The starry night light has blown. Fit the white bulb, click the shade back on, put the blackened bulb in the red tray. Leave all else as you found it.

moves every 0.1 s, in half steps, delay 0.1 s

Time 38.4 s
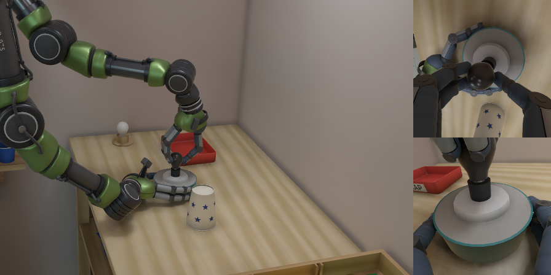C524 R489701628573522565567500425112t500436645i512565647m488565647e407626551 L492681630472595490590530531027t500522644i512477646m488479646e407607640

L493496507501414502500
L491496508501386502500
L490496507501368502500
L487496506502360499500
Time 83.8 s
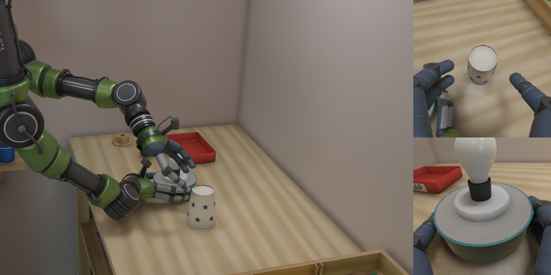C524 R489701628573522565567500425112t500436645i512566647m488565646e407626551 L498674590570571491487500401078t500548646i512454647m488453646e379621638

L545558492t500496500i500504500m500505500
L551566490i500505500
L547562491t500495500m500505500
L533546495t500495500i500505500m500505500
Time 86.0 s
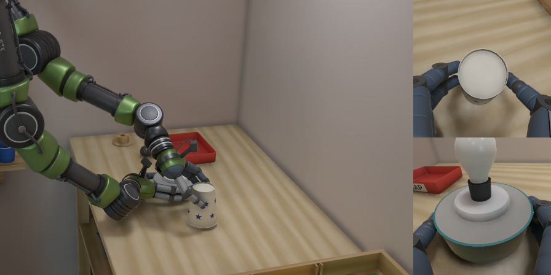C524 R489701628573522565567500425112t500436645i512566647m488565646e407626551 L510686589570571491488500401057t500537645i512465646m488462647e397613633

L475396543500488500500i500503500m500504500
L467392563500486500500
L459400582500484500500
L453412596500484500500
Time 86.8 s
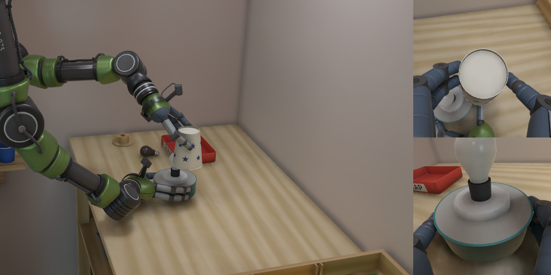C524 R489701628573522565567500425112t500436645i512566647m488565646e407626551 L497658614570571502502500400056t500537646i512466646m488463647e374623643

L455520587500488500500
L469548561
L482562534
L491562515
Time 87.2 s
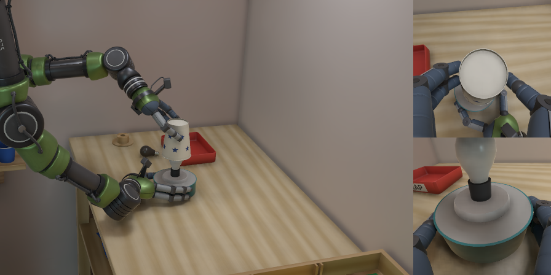C524 R489701628573523565567500425112t500436645i512566647m488565646e407626551 L490661628570571506508500400056t500537646i512466646m488463647e364625646

L496548505502498499500
L498530501
hold
hold
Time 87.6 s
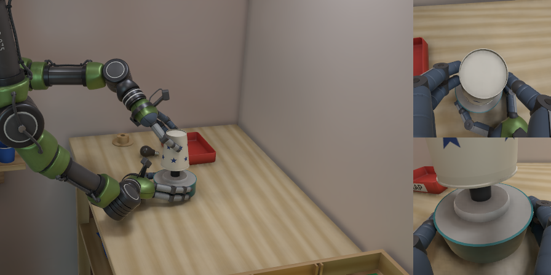C524 R489701628573523565567500425112t500436645i512566647m488565646e407626551 L490669630570571507509500400056t500537646i512466646m488463647e363626646

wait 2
Lt500496499m500503499
hold
L499498498
hold
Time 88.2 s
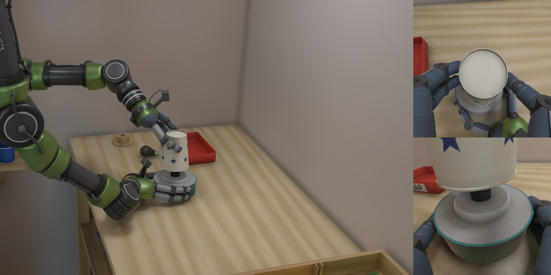C524 R489701628573523565567500425112t500436645i512566647m488565646e407626551 L490669630570571507509500400055t500537645i512466646m488463647e363626646

hold
L499506498498500501500
L499514498
L499526498497500502500
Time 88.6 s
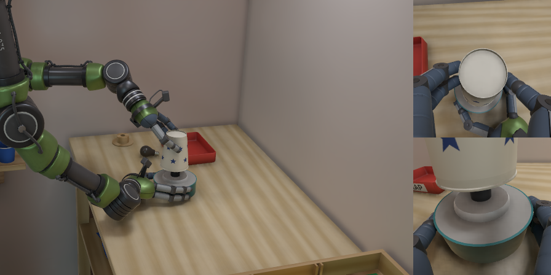C524 R489701628573523565567500425112t500436645i512566647m488565646e407626551 L490670629570571506509500400055t500536645i512466646m488463647e363625646

L499534498497500502500
L499534498
L498530501
L498520501
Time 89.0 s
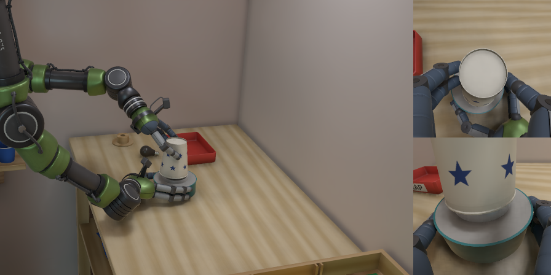C524 R489701628573523565567500425112t500436645i512566647m488565646e407626551 L490676629569572505509498400055t500536645i512466646m488463647e364625646

L500512500t500498500m500502500
Lt500499500i500501500m500501500
Lt500501500i500499500m500499500
Lt500502500i500497500m500498500
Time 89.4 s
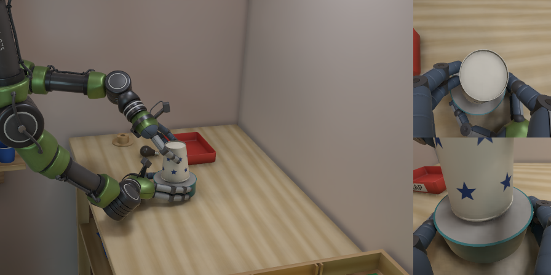C524 R489701628573523565567500425112t500436645i512566647m488565646e407626551 L490678629569572506509499400055t500537645i512466646m488463647e364625646

Lt500504500i500496500m500497500
Lt500505500i500495500m500495500
Lt500505500i500493500m500495500
Lm500497500
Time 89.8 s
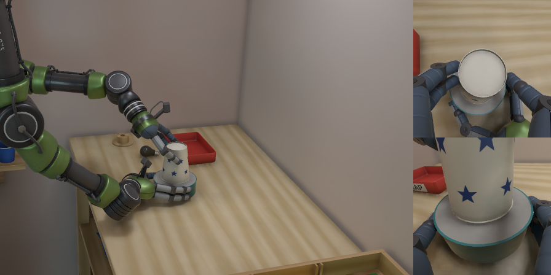C524 R489701628573523565567500425112t500436645i512566647m488565646e407626551 L490678629569572505509498400064t500541645i512462646m488459647e364625646

hold
hold
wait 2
L497488499
L497474499
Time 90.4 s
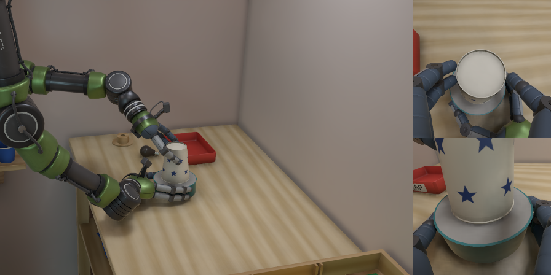C524 R489701628573523565567500425112t500436645i512566647m488565646e407626551 L490678629569572505509498400069t500543645i512458646m488457647e364625646

L498450497
L501434490
L505430475502500499500
L510440460
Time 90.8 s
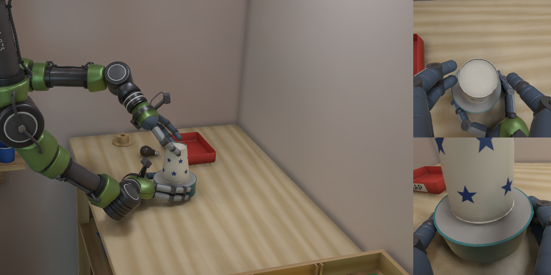C524 R489701628573522565567500425112t500436645i512566647m488565646e407626551 L490670628569572505509498400069t500543645i512458646m488457647e364625646

L512468449503500498500
L513496451
L509518463
L503528479
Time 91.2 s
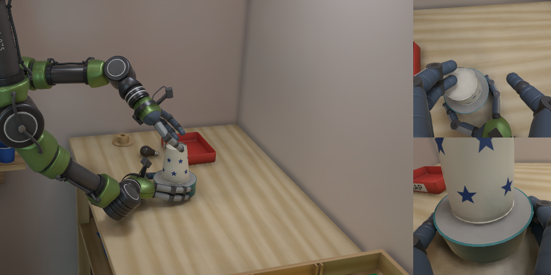C524 R489701628573522565567500425112t500436645i512566647m488565646e407626551 L493665620570571507509500400069t500543645i512458646m488457647e366625645

L499528491
L498524497
L497520499
L497524499
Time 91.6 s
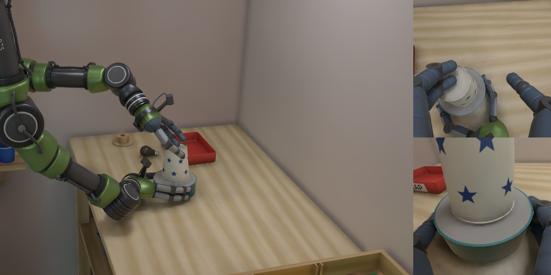C524 R488701628573523565567500425112t500436645i512566647m488565646e407626551 L493668619571570507510501400069t500543645i512458646m488457646e367625644

L497526499
L498524501m500501502
L498524501
hold
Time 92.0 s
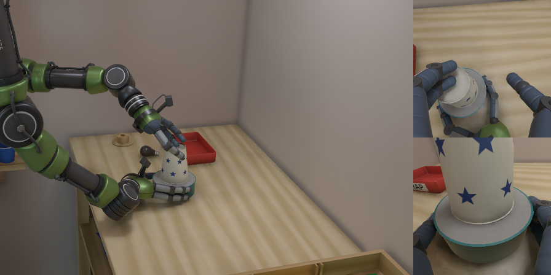C524 R488701628573523565567500425112t500436645i512566647m488565646e407626552 L493668619571570509510502401069t500543645i512458646m488456645e367625644

Lm500501503
hold
Lm500501503
Lm500501503
L498520501
L499514503
L499502503
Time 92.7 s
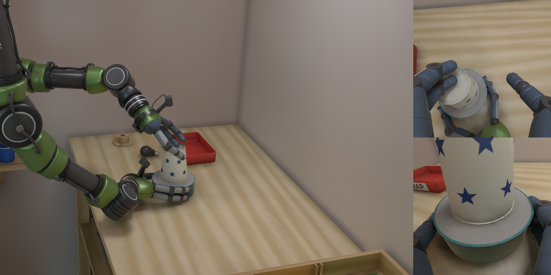C524 R488701627573523565567500426112t500436645i512566647m488565646e407626551 L493668618571570509510503401069t500543645i512458646m488457646e367625644

L499486503m500500502
L499476503
L499472503
L498476501m500500498
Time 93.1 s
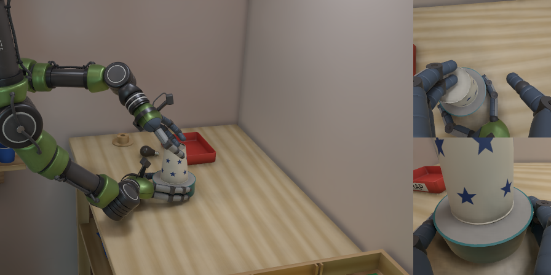C524 R488701628573523565567500426112t500436645i512566647m488565646e407626551 L493666619570571507509501400069t500543645i512458646m488457649e367625644

L497486499
hold
hold
hold
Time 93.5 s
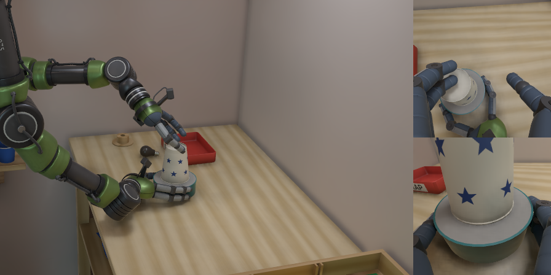C524 R489701628573523565567500425112t500436645i512566647m488565646e407626551 L493664619570571507509500400069t500543645i512458646m488458647e367625644

R492492503500498500500 L495488503501500497500
R483486507500494500500 L490474514499498496500t500496500i500504500m500504500
R461476516500484500500 L477454534500494493500t500495500i500505500m500505500
R435468529499472498500t500535501i500469503m500469503 L463440556502488489500t500495500i500505500m500505500
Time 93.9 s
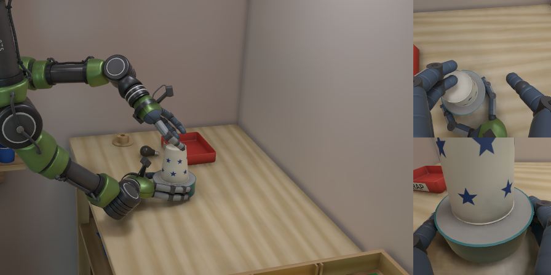C524 R487701628571523566568500426112t500437645i512566647m488566646e406626551 L493662620571570507510500400066t500542645i512459646m488459647e366625644

R413464538499462498500 L450436576503486486500t500499500i500501500m500501500
R399468543500456500500 L442444586502484484500t500493500i500505500m500505500
R394478546502454499500 L449458579503488486500t500498500i500503500m500503500
R392488547502454499500 L463472560502490489500t500493499i500506499m500506499
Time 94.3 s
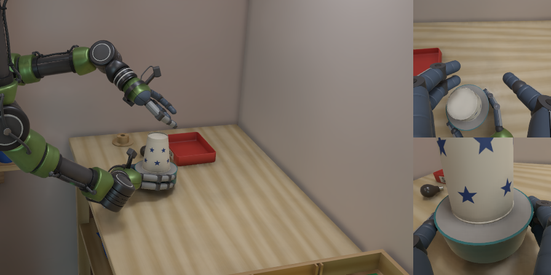C524 R470696636553524581584500445112t500437645i512566647m488566647e399626547 L484651634576564514518500402055t500536645i512464647m488464647e353626646

R398500546502456499500 L480486535t500501500i500501500m500501500
R408512539502458499500 Li500499500
R432520531503468501500 Lt500503501
R453524519503478501500 L497498499m500499500
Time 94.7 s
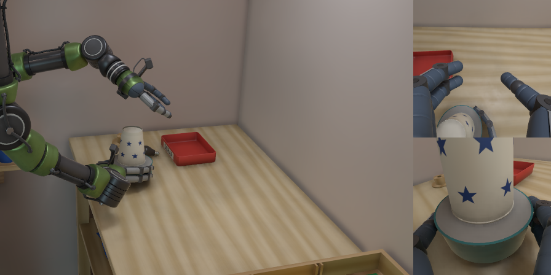C524 R456698642534524591594500465112t500437645i512566647m488566647e400626548 L482649639577562516521500402053t500536645i512465646m488465647e349626646

R476518511502488499500
R488510503502494499500
R496502501
hold
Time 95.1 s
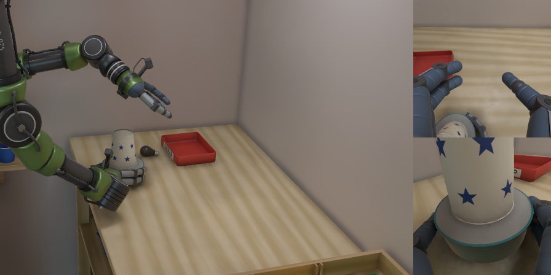C524 R451701645527523593596500472112t500437645i512566647m488566647e405626552 L482649639577562516521500402055t500537646i512464646m488465647e349626646

hold
hold
R500500500t500518502i500485503m500485503
Rt500501500i500500501m500500501
Rt500499500i500502500m500502500
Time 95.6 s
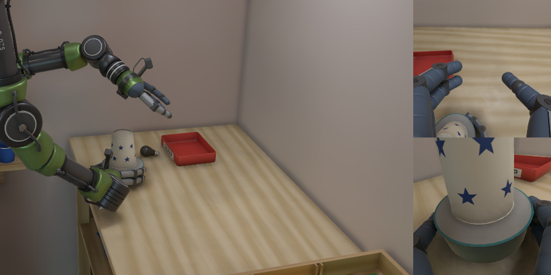C524 R451701645527523593596500472113t500436645i512567647m488566647e405626552 L481649639577562516521500402055t500537646i512464646m488465647e349626646

Rt500498500i500503500m500503500
Rt500497501i500503500m500503500
Rt500491500i500505500m500506500
Rt500491500
Rt500494500
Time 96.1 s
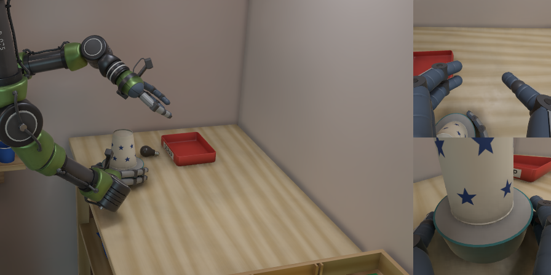C524 R451701645528523593596500472126t500427645i512573646m488574646e405626552 L481649639577562516521500402055t500537646i512464646m488465647e349626646

hold
R497500499
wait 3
R495492489 L492506513
R492486477 L483516528499500503500
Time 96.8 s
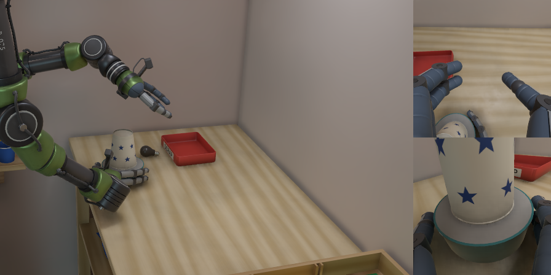C524 R451701645527523593596500472126t500425645i512574647m488574646e405626552 L481649639577562516521500402055t500537646i512464646m488465647e349626646

R485472459 L469532554
R481456446496498501500 L456546575499500506500
R480430444489498502500 L446558593500500507500
R481408450480496506500 L445566601498500508500
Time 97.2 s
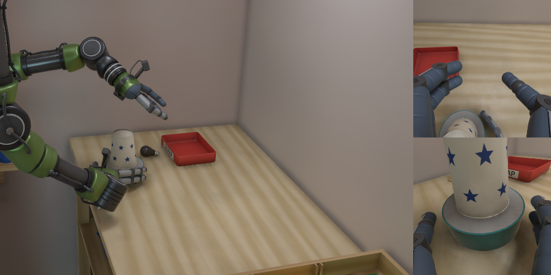C524 R450697639527523593596500472126t500425645i512574647m488574646e398626547 L477654646576563516521500402055t500537646i512464646m488465647e346626646

R485384462471496507500 L442572605498500508500
R486368476463496510500 L444576604498500508500
R487358487459496510500 L445580601498500508500
R487358494459496510500 L447584595498500508500
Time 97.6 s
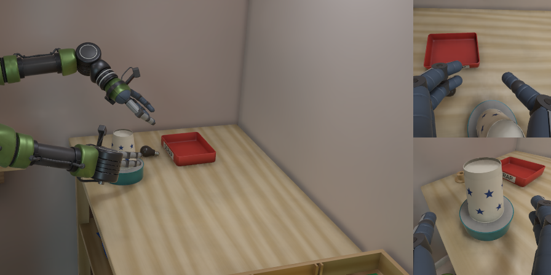C524 R447681632523538589597500475126t500425645i512574647m488574646e383625538 L468666664573567515520500402055t500537646i512464646m488465647e343626644

R487378499465498509500 L454584583500498507500
R487402502471498507500 L463578568500498507500
R489440502 L477560544
R494468502 L487538523
